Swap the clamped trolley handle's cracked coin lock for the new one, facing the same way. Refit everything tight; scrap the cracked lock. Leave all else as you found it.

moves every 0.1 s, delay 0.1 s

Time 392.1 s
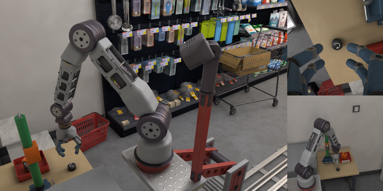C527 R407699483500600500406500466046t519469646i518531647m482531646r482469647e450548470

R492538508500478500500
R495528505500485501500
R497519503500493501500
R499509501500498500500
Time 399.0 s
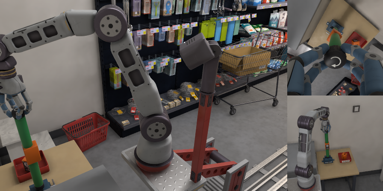C527 R382614441500600500410500543021t519482646i518519646m482520645r482481646e475533449

R501501499500555500500i501483494m501484495r501518493
R501501499500555500500i501482493m501483494r501517493
R501501499500556500500i501482493m501483494r501517493
R501501499500556500500i501482493m501483494r501517493
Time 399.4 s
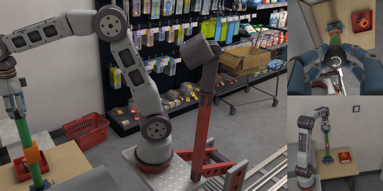C527 R382614441500600500471500596021t519482646i518519646m482520646r482481645e475533449

R501501499500556500500t499508497i501486495m501487495r501513495
R501501499500556500500t500503499i500495499m500495499r500504499
R501501499500556500500t500499500i500500501m500501500r500499500
R501501499500556500500i500501500
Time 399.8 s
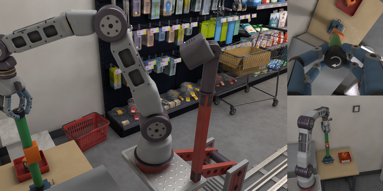C527 R382614441500600500552500585022t519481646i518520646m482520646r482481645e475533449

R501502499500552500500m500501500
R501502499500532500500t500499500i500501500m500501500r500499500
R501501499500511500500t500498500i500503500m500503500r500497500
R501501499500502500500t500495500i500506500m500505500r500494500
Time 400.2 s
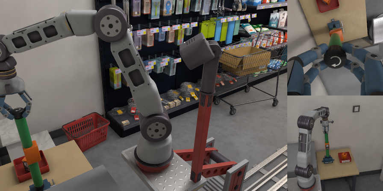C527 R382614441500600500595500533026t519479646i518521646m482522646r482479646e475533449

R500501500t499494501i500506500r500493501
R500500500500496500500t499494501m500502501r500496501
R500500500500477500500t499497501i500501500m500501501
R500500500500456500500t500499500
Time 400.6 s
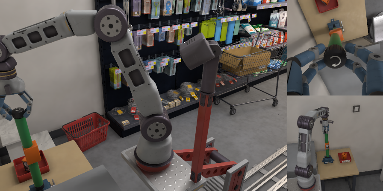C527 R382614440500600500594500533038t518473647i518527647m482526646r482473646e475533449

R500500500500447500500t500501500
R500500501500445499500
R500500501500444499500
R500500500500445500500
